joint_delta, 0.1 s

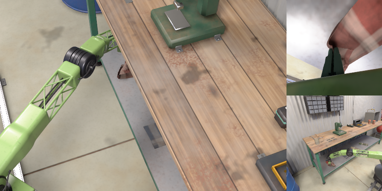R joints -3 82 35 0 62 -13, 1178 63 260, 0 0 -100, 28 -96 0, 2. Torso joints 248. Base. Camera -213 -907 2168, 51 32 -80, 53 -85 0

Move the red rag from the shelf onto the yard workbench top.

R498461555500485502498 B500500500
